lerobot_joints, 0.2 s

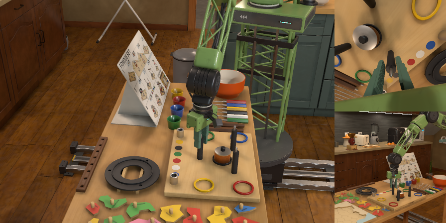R joints -4 67 76 0 37 -71, 1023 67 78, 0 0 -100, 97 -25 0, 28. Torso joints 816. Base. Camera 2158 504 885, -78 -39 -49, -45 89 0
{"j1.pos": -4.0, "j2.pos": 67.1, "j3.pos": 76.3, "j4.pos": -0.2, "j5.pos": 36.6, "j6.pos": -71.5, "grip.pos": 27, "t1.pos": 815.6, "forward.pos": 0.0, "left.pos": 0.0, "turn_left.pos": 0.0}

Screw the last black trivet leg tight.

{"j1.pos": -4.0, "j2.pos": 67.1, "j3.pos": 76.3, "j4.pos": -0.2, "j5.pos": 36.6, "j6.pos": -91.5, "grip.pos": 27, "t1.pos": 815.6, "forward.pos": 0.0, "left.pos": -0.1, "turn_left.pos": 0.0}
